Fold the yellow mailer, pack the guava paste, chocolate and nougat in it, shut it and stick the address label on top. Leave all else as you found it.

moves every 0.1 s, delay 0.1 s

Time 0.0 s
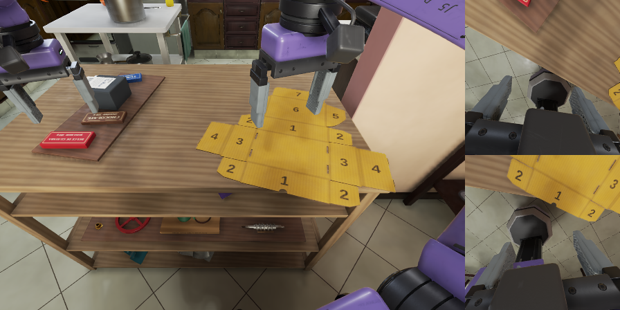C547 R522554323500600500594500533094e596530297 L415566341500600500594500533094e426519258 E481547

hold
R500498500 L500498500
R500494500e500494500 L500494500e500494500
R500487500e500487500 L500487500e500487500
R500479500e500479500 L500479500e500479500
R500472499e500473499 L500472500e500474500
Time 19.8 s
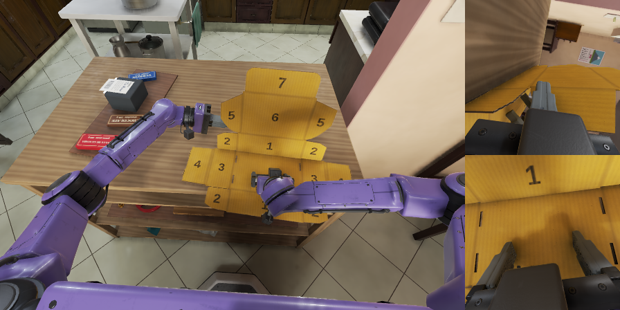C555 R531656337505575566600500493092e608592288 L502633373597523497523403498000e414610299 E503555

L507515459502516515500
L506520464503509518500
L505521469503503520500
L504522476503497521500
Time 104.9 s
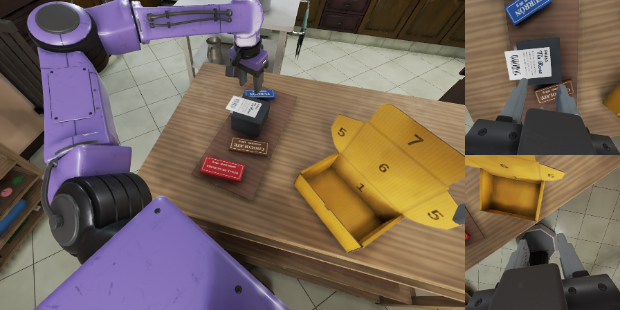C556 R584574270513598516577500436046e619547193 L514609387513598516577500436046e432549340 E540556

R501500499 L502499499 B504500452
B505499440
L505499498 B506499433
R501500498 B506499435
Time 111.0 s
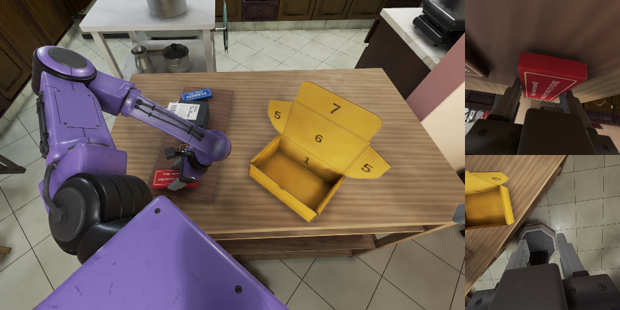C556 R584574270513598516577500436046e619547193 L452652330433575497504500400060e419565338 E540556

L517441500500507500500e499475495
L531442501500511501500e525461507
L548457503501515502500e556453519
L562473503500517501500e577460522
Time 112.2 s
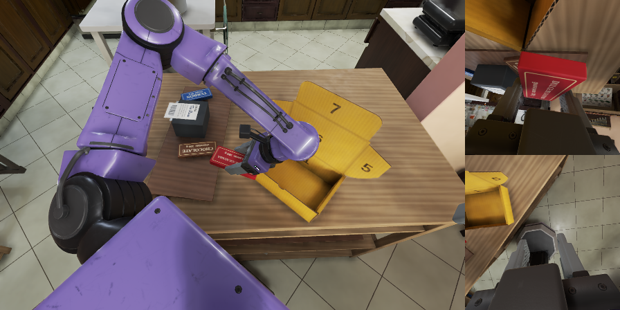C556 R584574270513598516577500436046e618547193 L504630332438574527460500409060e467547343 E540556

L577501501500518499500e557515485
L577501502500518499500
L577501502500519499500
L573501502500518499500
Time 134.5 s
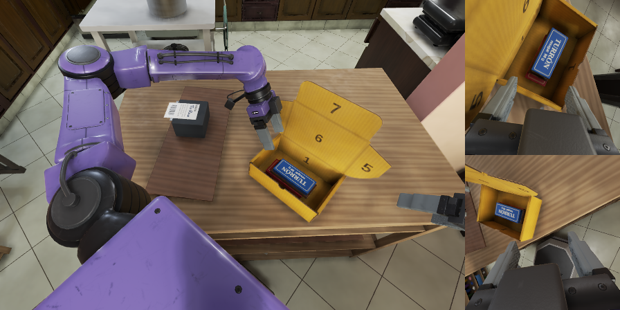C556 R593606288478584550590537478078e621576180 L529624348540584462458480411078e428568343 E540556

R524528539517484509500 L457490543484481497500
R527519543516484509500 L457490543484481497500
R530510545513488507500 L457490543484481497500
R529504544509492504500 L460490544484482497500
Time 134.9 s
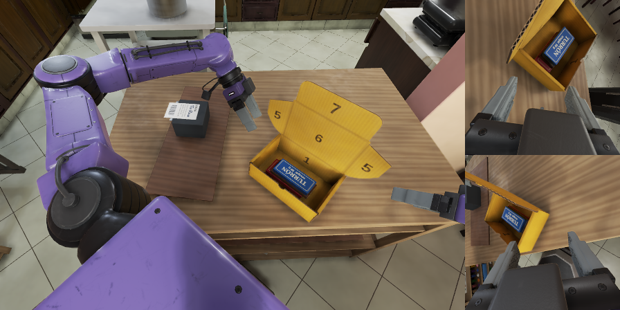C556 R600616300460571558588548502078e621584184 L516621362551575458476465409078e419570338 E540556

R521500533506496502500e500511532 L474490545486484497500
R512499519e499508518 L494492545490488498500e518502510
R505499508 L519494539494493499500
L540497530
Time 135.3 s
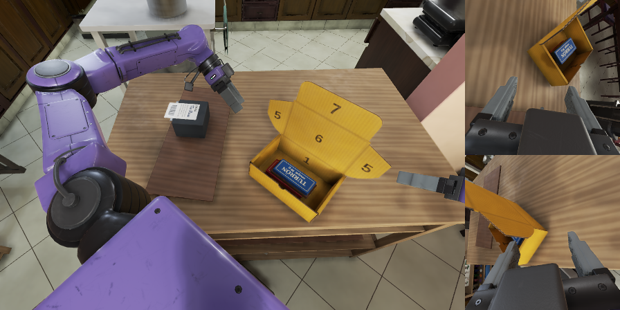C556 R607617311453565560585551512078e622588195 L507618376562566457491451413078e418571337 E540556

L553498523
L556500519500499500500
L542500513
L525500507
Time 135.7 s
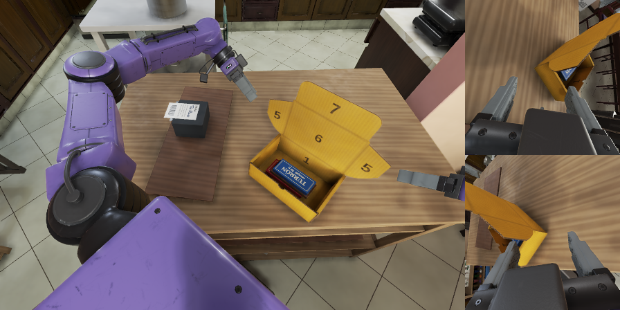C556 R608617312453564560585551512078e621589195 L519617385563564456493449414078e432570345 E540556

hold
hold
hold
hold
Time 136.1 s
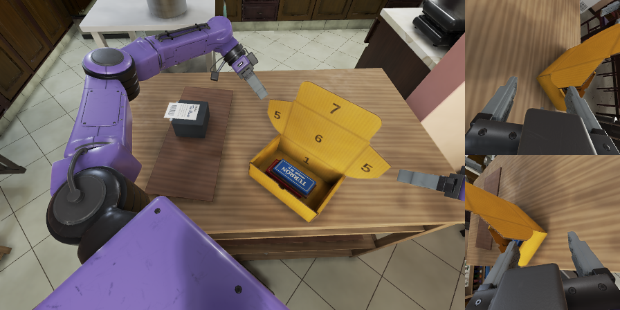C556 R608617312453564560585551512078e621589196 L526617387563564457494449414078e438570346 E540556

hold
hold
R500499500 L501500500
hold
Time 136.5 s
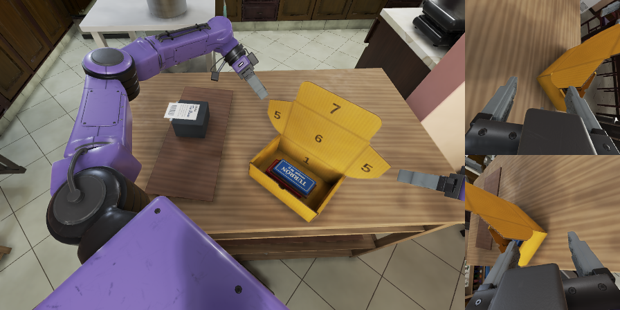C556 R608617312453564560585551512078e621589195 L526617387563564457494449414078e438570346 E540556

R501499500
hold
hold
R500500500
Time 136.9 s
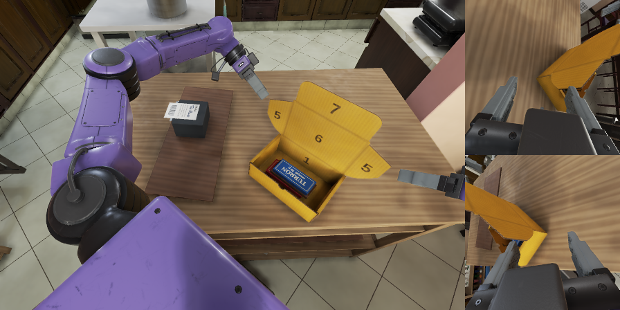C556 R608617312453564560585551512078e621589196 L526617387563564457494449414078e438570346 E540556

hold
R497501505498500501500 L504500497499500502500
R493502513495500504500 L511501491496500504500
R489502516 L514501487
R487500512500500501500 L511501486499500500500
R485498503504500497500 L503499485503500497500
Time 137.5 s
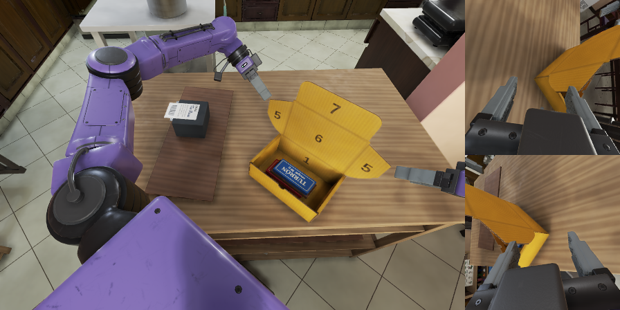C556 R606617315451565558584553510078e621589200 L529617385561565455495447416078e440570347 E540556

R482497493505500495500 L495497481505500495500
R477497488508498495500 L492496476505503493500
R470497488511494497500 L495497473504507489500
R463497494515489498500e497511486 L500497469503511485500
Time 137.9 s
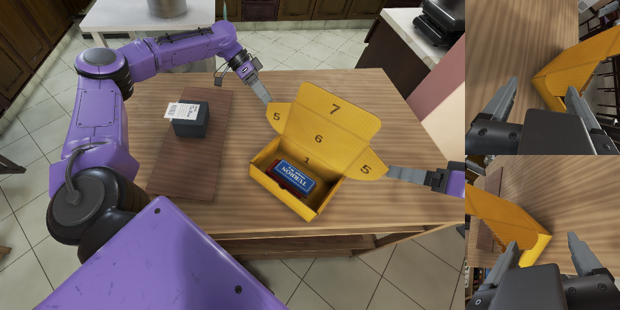C556 R601617314453564561586549514078e622589195 L528617379564564457491451413077e432570345 E540556

R458497500517486499500e495518494 L505497464502513483500
R458496508518485499500 L511496463502514482500
R463497515518485499500 L517497466502515482500
R470497520518485499500e496515512 L522498473502515482500e512513504
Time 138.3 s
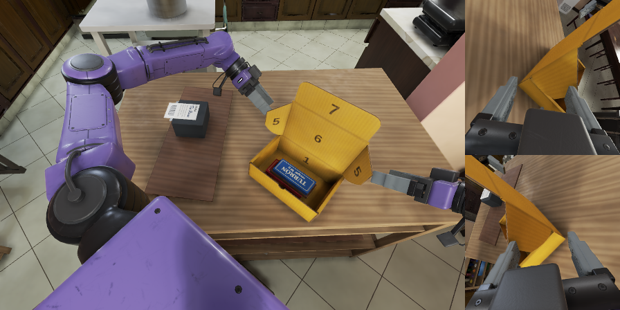C556 R590616313446555564584544532078e620593194 L529616369568555451474456414077e428572343 E540556

R477498523519485499500e491525524 L525498478502516482500
R481497524519485499500 L526497483502515481500
R485496523519485499500 L524496485503515481500
R485494517520487497484 L518494486505513480484
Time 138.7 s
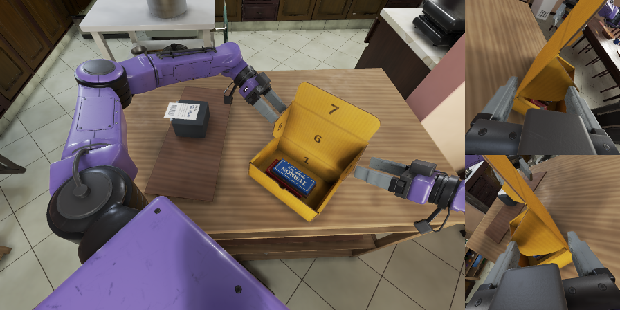C556 R581615319436543564577534554079e618599201 L536615362568543440451465420077e433576345 E540556

R483492508520488494500 L509492483507512480500
R483492500521491491479 L501492483511510480483
R485491495520494487500 L496491485515506481500
R486494490520497484500e501500484 L492494486517503481500
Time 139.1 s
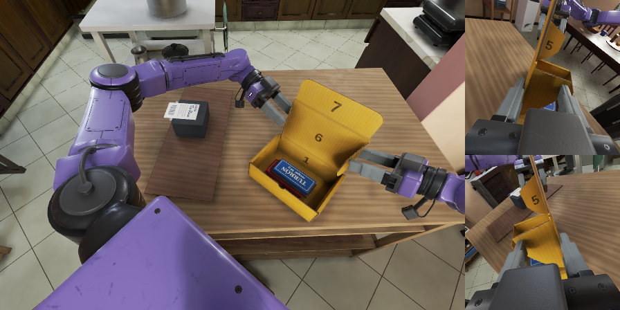C556 R576613323429532562569517570054e615605205 L540613357567532433434483426054e436578346 E540556

R485497486520499482500e504495477 L488497485519501482500
R483502482520500482500 L484502482519500482500
R481506480520500482500 L481506480520500482500
R480511479520500482500 L480511479520500481500
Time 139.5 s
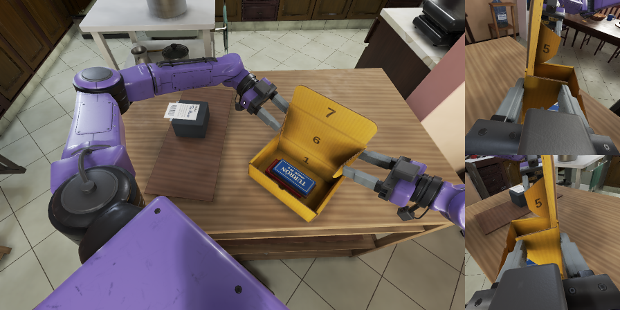C556 R572612320433531568568488573054e615605199 L537612352572531437432511428054e428579343 E540556

R481515480520500482500 L481515480520500481500
R482519482519500482500 L483519481519500482500
R484520484519500482500 L485520483519500482500
R488517487516500485500e496502482 L488517487516500485500
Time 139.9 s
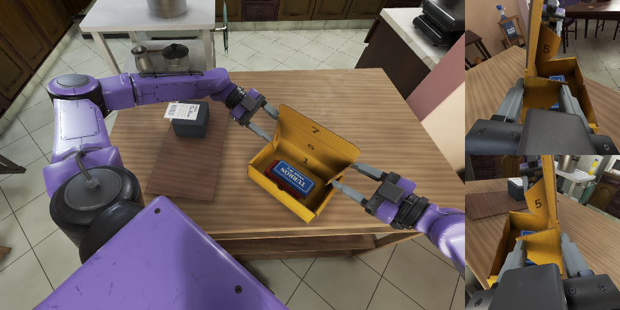C556 R566616314439528574563459566054e614607190 L531616346578528444438540433054e418579337 E540556

R492511492510500490500e499499489
R496505496 L496505496505500496500
hold
hold
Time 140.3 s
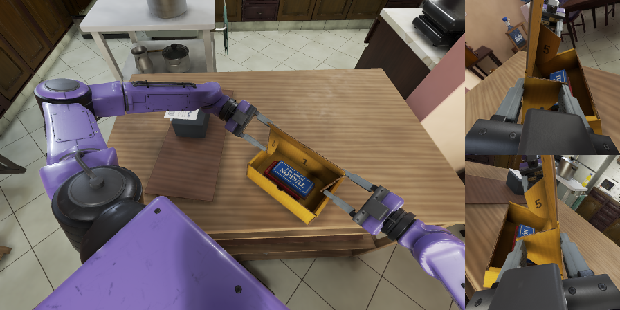C556 R563621311443525578556442559054e613608186 L529621343582525448444557440055e414579335 E540556

L499500500500500500500
hold
hold
R497512497503500497506 L496512497503500497505
R494522495506500494531 L493521495506500494530
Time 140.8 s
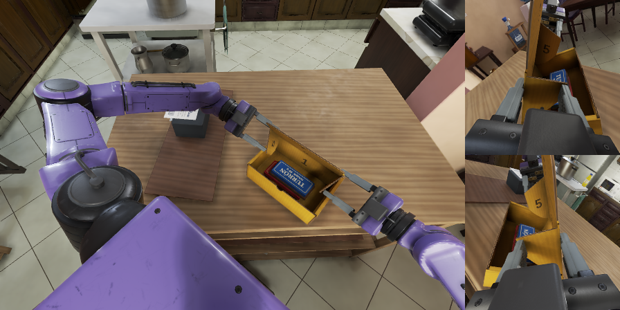C556 R563621311443525578556442559054e613607186 L528621343582525448444558440055e413579335 E540556

R495522494506500494500 L498522490506499494500
R499511494 L506514488
R512493488497502497500 L511506489
R523474482491505497500e514464483 L511500492501500500482
